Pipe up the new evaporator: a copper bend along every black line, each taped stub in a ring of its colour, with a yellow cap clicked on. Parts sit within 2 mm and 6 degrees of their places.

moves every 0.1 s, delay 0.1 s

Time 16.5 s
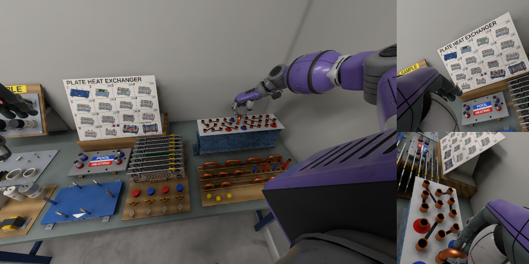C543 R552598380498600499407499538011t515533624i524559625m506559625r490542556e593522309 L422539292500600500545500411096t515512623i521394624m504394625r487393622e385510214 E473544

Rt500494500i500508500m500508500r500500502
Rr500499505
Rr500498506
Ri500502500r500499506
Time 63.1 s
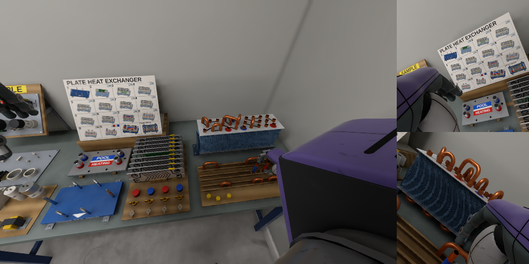C543 R570624322493595531478469592027t516526624i523568625m507568625r490541566e573592209 L422539292500600500545500411096t515512623i521394624m504394625r487393622e385510215 E473544

R499525493502506500500e499493488
R499517501500502500500e506497499
R500508502
R500502500500500500500
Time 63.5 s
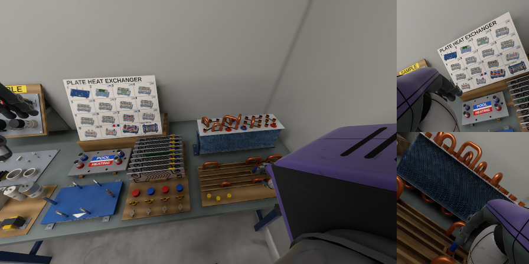C544 R569634318495594533487466593027t516526624i523568625m507568625r490541566e574590207 L422539292500600500545500411096t515512623i521394624m504394625r487393622e385510214 E473544

hold
hold
hold
R500511506500501500500t499502500i500498500m500497500e507501506
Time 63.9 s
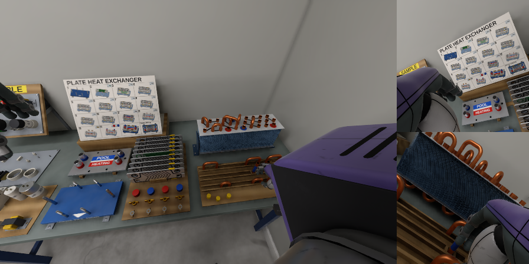C543 R569634318495594533487466593027t516526624i523568625m507568625r490541566e574590206 L422539292500600500545500411096t515512623i521394624m504394625r487393622e385510215 E473544

R500521510t499504500i500496500m500495500e511502511
R500517507t500504500i500496500m500495500e510501509
R500506503t500504500i500495500m500494500e507499503
Rt500503500i500495500m500494500e504498500
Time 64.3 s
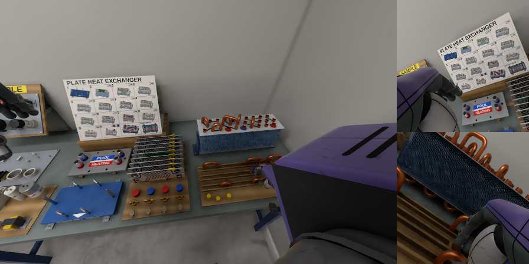C544 R569640321495594533488466593019t515530624i523564625m507563626r490541566e578590210 L422539292500600500545500411096t515512623i521394624m504394625r487393622e385510214 E473544

Rt500503500i500495500m500494500
R500500500t500503500i500495500m500494500
Rt500504500i500495500m500494500
Rt500499500i500495500m499499499
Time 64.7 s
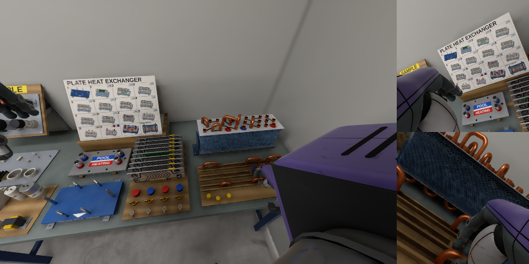C543 R569640321495594533488466593010t515532624i524558625m507557626r490541566e578590210 L422540292500600500545500411096t515512623i521394624m504394625r487393622e385510215 E473544

Rt500501500i500498500m499498499
Rt500506498i500498499m499495498r500500499
R500501500t501511497i499497498m500494498r500500497
Rt501513496i499496498m500493497
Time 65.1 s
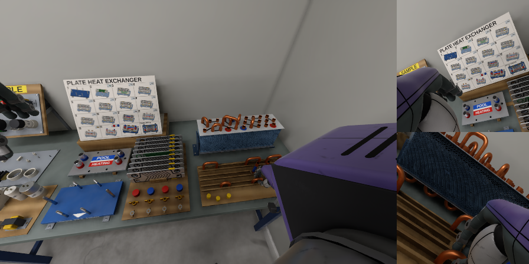C543 R569640321495594533488466593008t515532624i524556626m506555626r490541565e578590210 L422540292500600500545500411096t515512623i521394624m504394625r487393622e385510215 E473544

Rr500500497
Rt501511497r500500497
hold
Rr500500497
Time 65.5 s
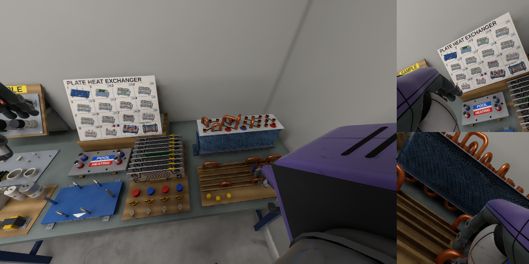C543 R569640321495594533488466593007t515533624i524556625m507555626r490541561e578590210 L422539292500600500545500411096t515512623i521394624m504394625r487393622e385510215 E473544

R500498500
R500487500501501500500r500501497e505496498
R500474501501503500500e510493497
R501461503500507500500e504497498
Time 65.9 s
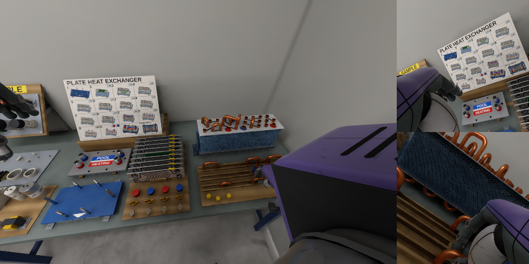C543 R569636321496594534489466593007t515533624i524556625m507555626r490541558e580589209 L422539292500600500545500411096t515512623i521394624m504394625r487393622e385510215 E473544

R502453507500512500500t500511497r500501498e498503503
R506452514500516500500e501508515
R510455522500518500500e510511530
R514463529501518500500e511514542
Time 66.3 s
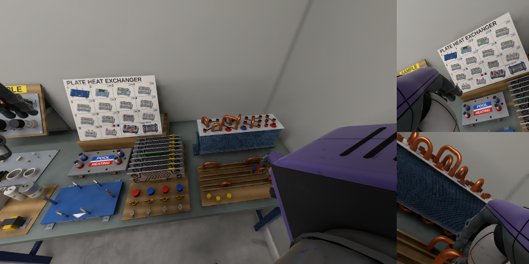C543 R571617326502594534507466594007t515533624i524556625m507555626r490542556e582591216 L422539292500600500545500411096t515512623i521394624m504394625r487393622e385510215 E473544

R517468534501518500500e499521552
R517472536501518499500e486525559
R516476537500518499500e485520562
R517477538500519500500e488512565
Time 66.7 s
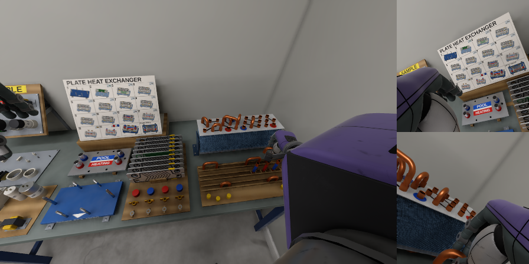C543 R579603340512594533532465588007t515533624i524556625m507555626r490543556e579600239 L422539292500600500545500411096t515512623i521394624m504394625r487393622e385510214 E473544

R518477540500519500500
R517480541500518499500
R516482544501518499500
R514487547501517499500
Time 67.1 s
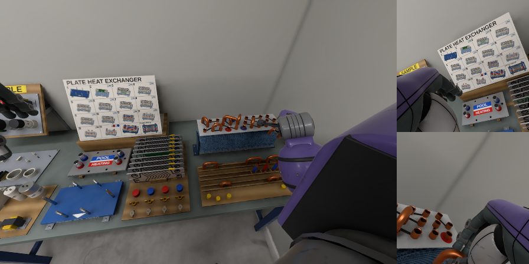C543 R587594358521594529555465576007t515533624i524556625m507555626r490543556e574600267 L422539292500600500545500411096t515512623i521394624m504394625r487393622e385510214 E473544

R513492549500517499500
R511497549500515499500
R509502547501513499500
R506507534501508499500
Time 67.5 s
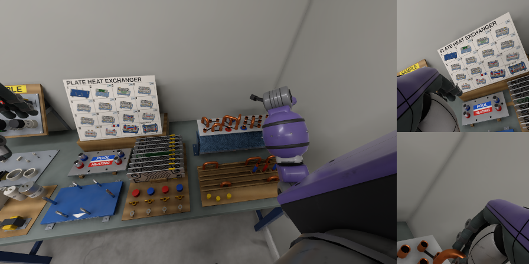C544 R593591378528593523572464560007t515533624i524556625m507555626r490543556e568592289 L422539292500600500545500411096t515512623i521394624m504394625r487393622e385510214 E473544

R503510520
R501508508
R500503503
hold
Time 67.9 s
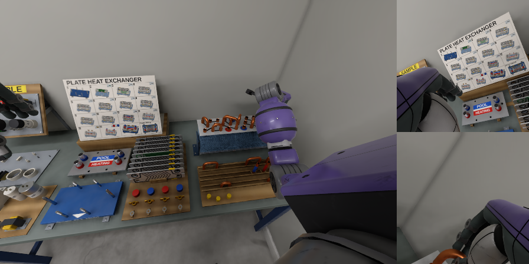C543 R594593386529593522574463556007t515533624i524556625m507555626r490543556e567590293 L422539292500600500545500411096t515512623i521394624m504394625r487393622e385510214 E473544

R499501500
hold
hold
R500501500
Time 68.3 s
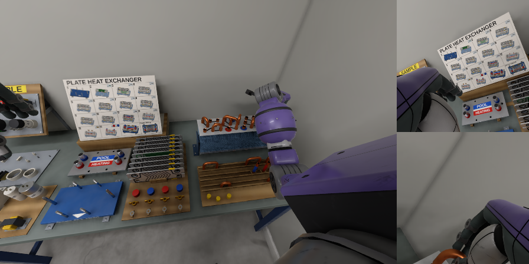C543 R594594386529593522574463556007t515533624i524556625m507555626r490543556e567590293 L422539292500600500545500411096t515512623i521394624m504394625r487393622e385510214 E473544

R500502500498498499500
R501504500
R501504500499499499500
R500505500
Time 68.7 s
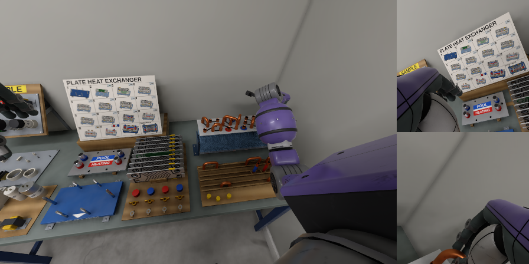C543 R594595386530593521572463558007t515533624i524556625m507555626r490543556e567590292 L422539292500600500545500411096t515512623i521394624m504394625r487393622e385510214 E473544

R499505500
R499505500
R500505500
R500505500
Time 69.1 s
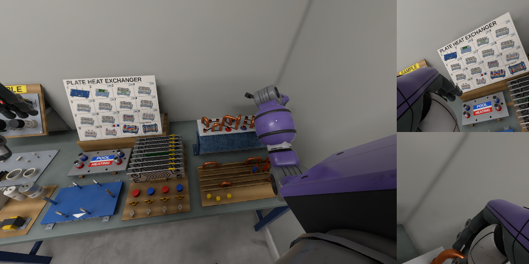C543 R594597386530593521572463559007t515533624i524556625m507555626r490543556e567591291 L422539292500600500545500411096t515512623i521394624m504394625r487393622e385510214 E473544

R500503500
R500502500
Re504499499
hold
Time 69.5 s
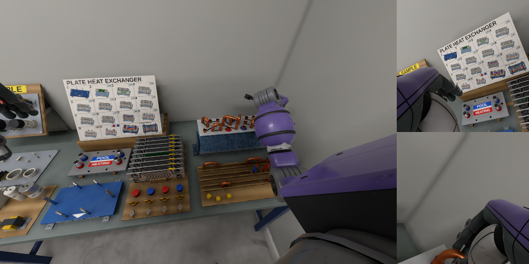C543 R594598386530593521572463559007t515533624i524556625m507555626r490543556e567591291 L422539292500600500545500411096t515512623i521394624m504394625r487393622e385510214 E473544

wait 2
Rt500506499i500498500m500497499
Rt500499500i500499500m500499500
Ri500501500m500501500
Rt500498500i500502500m500502500
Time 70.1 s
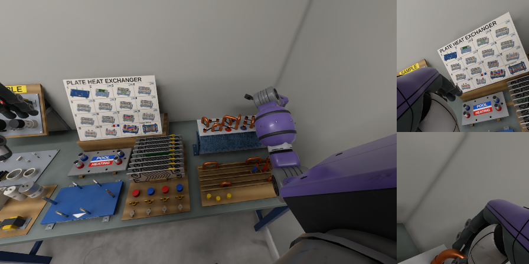C543 R594598386530593521572463559009t515532625i524556626m507556626r490543556e568591291 L422539292500600500545500411096t515512623i521394624m504394625r487393622e385510214 E473544

Rt500498500i500503500m500502500
Rt500498500i500503500m500503500
Rt500493500i500509500m500511499r500499504
Rt500495500r500499505
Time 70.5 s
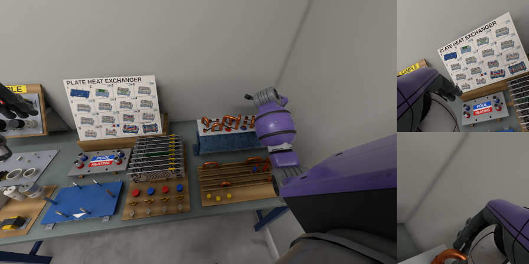C543 R594598386530593521572463559018t515529625i524562626m507561626r490542557e568591291 L422539292500600500545500411096t515512623i521394624m504394625r487393622e385510214 E473544

Rt500497500m499507499r500499505
Rr500499505
Ri500501500r500499505
hold
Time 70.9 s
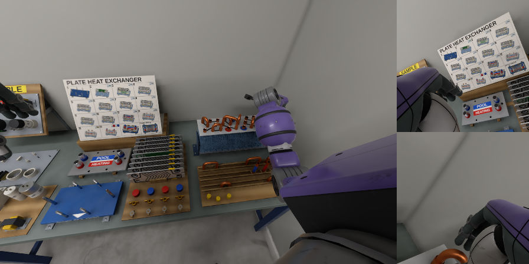C543 R594598386530593521572463559027t515525625i524567626m506568625r490540564e568591291 L422539292500600500545500411096t515512623i521394624m504394625r487393622e385510214 E473544

hold
Rr500500501
R500497494500499500500
R500492483500498500500
R503494469500494500500
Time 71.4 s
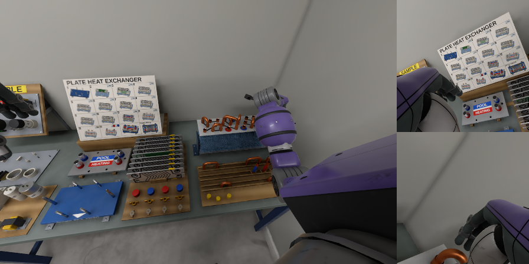C544 R594597384530593521572463559027t515525625i524568626m506568625r490540566e569592288 L422539292500600500545500411096t515512623i521394624m504394625r487393622e385510214 E473544

R507501458500487501500
R509509453500482501500
R510514456500481501500
R509519460499481501500
